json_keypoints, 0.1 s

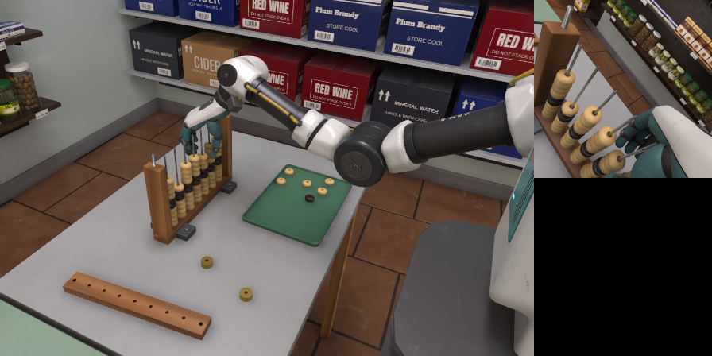R 672 -242 140, 0 0 -100, 90 43 0, 31, tips 14 24 124, 21 70 126, 4 70 125, -13 70 122, -28 72 109. Base. Camera 166 441 650, 36 -74 -57, -88 -46 4
{"arm": {"points": [672.5, -241.6, 259.7, 649.3, -252.7, 139.7, 695.4, -230.7, 139.7], "thumb": [14.4, 23.8, 124.3], "index": [21.2, 70.0, 125.7], "middle": [3.5, 69.7, 125.4], "ring": [-12.5, 69.6, 122.0], "little": [-28.0, 71.7, 109.4]}, "base": [0.0, 0.0, 0.000]}

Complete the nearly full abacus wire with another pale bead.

{"arm": {"points": [673.0, -241.6, 263.8, 649.8, -252.7, 143.9, 695.9, -230.7, 143.8], "thumb": [14.5, 24.1, 124.3], "index": [21.1, 70.2, 125.7], "middle": [3.5, 69.9, 125.4], "little": [-28.0, 72.1, 109.4]}}
